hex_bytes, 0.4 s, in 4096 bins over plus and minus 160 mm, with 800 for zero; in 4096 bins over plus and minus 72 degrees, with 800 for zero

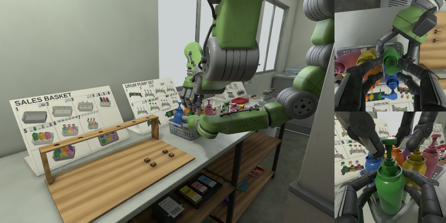R 123 338 892, -16 24 96, 99 1 17, 46, tips 19 -31 145, 18 31 145, -18 34 146, -18 -34 146. L 125 255 888, 0 100 0, -80 0 -60, 31, tips 18 24 147, 18 -24 146, -18 -23 146, -18 23 147. Base. Camera 1276, 0 31 95, 100 0 0

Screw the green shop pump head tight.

800800800800800800BFF8008008008008008008008008008008008007FE7F887D800800800C05800800800800800800800800800800800800800800800
